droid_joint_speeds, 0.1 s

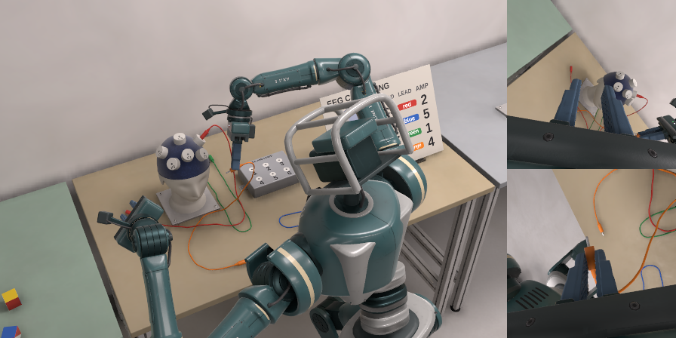R joints 135 17 -120 85 -17 73 -4, 402 18 1033, -27 43 -86, 72 -51 -47, 11. L joints 138 101 -86 124 -77 72 50, 375 375 1133, 86 -31 -42, -1 -82 58, 27. Torso joints 251. Base. Camera -547 860 2116, 55 -52 -66, -71 -70 -3

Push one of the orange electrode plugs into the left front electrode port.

[-0.03, -0.04, -0.16, -0.45, 0.15, 0.35, 0.45, 1.00, 0.00, 0.00, 0.00, 0.00, 0.00, 0.00, 0.00, 0.75, 0.000, 0.000, 0.000, 0.00]
